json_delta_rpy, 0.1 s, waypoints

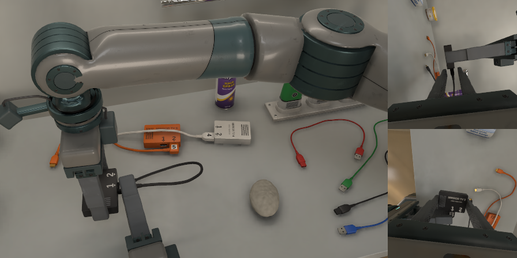R 759 2 118, 0 0 -100, 64 -77 0, 79. L 720 -24 113, 75 -66 0, -1 0 100, 32. Camera 427 256 662, 36 -60 -72, -86 -52 0

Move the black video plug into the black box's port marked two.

{"right": {"position": {"x": -0.2, "y": 0.8, "z": 0.6}, "rotation": {"roll": 0.0, "pitch": -0.1, "yaw": 0.2}, "grip": 0.54}, "left": {"position": {"x": 5.0, "y": -4.4, "z": -0.3}, "rotation": {"roll": 0.1, "pitch": 0.1, "yaw": 0.1}}}
